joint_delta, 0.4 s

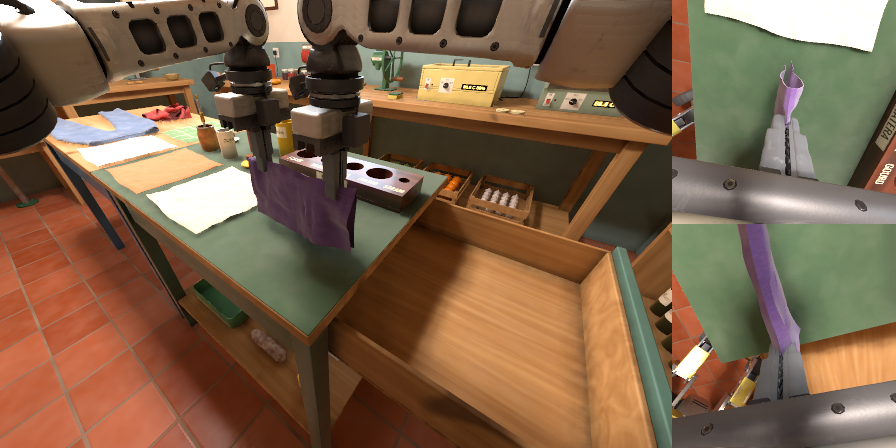R joints 118 3 -102 66 120 -93 7, 469 23 934, 0 0 -100, 81 -59 0, 2. L joints 115 17 -107 49 114 -98 -95, 570 161 934, 0 0 -100, 81 -59 0, 2. Torso joints 225. Base. Head 3 36. Camera 128 4 1114, 81 4 -58, 5 -100 0

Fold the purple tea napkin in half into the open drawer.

R512493513474505473490498 L510484510463498472485499 B500500500
